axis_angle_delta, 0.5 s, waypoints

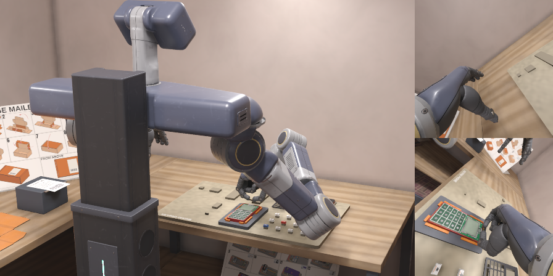R 467 -82 41, 0 5 -100, 10 99 5, 2, tips 17 34 106, 18 58 108, 6 43 70, -10 41 62, -21 40 56. L 467 251 161, 26 0 -97, -97 0 -26, 96, tips 15 12 123, 21 -106 124, 4 -106 125, -13 -107 122, -28 -104 102. Base. Camera -1191 -782 760, 86 44 -28, 45 -89 -2

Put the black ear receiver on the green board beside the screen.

right position: 0.0 0.1 -1.3; rotation: -0.02 0.10 0.99 0.5; gripper: 0.0; thumb: 0.0 0.2 -0.1; index: 0.0 -0.2 -0.1; middle: 0.0 0.0 0.0; ring: 0.0 0.0 0.0; little: 0.0 0.0 0.0
left position: 0.0 0.0 0.0
base: 0.0 0.0 0.0
